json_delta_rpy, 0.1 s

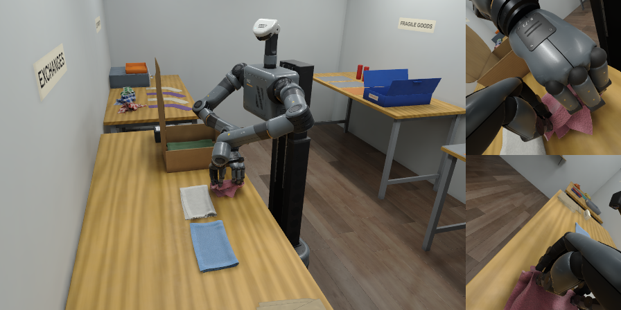R 322 211 69, 0 1 -100, 20 98 1, 2, tips 15 38 123, 24 56 125, 6 57 125, -13 52 121. L 412 194 69, 0 0 -100, 19 98 0, 0, tips 17 -35 124, 24 -52 125, 6 -52 126, -13 -48 121. Base. Camera 1012 1509 860, -41 -81 -41, -89 45 1

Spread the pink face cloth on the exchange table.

{"right": {"position": {"x": -1.4, "y": -6.8, "z": 6.0}, "grip": 0.00}, "left": {"position": {"x": -0.7, "y": -6.4, "z": 7.2}}}
